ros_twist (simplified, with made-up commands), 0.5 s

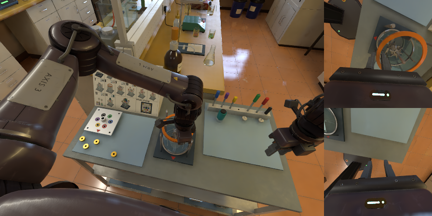R 431 -280 272, 0 0 -100, 36 -93 0, 34. L 431 34 176, 0 0 -100, 94 35 0, 17. Base. Camera 129 20 750, 60 19 -78, 29 -96 0

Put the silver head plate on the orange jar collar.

right_twist: {linear: {x: 0.000, y: 0.000, z: 0.000}, angular: {x: 0.00, y: 0.00, z: 0.00}}
right_gripper: {position: 0.034}
left_twist: {linear: {x: 0.003, y: 0.028, z: 0.101}, angular: {x: 0.00, y: 0.00, z: 0.00}}
left_gripper: {position: 0.022}
cmd_vel: {linear: {x: 0.000, y: 0.000}, angular: {z: 0.000}}
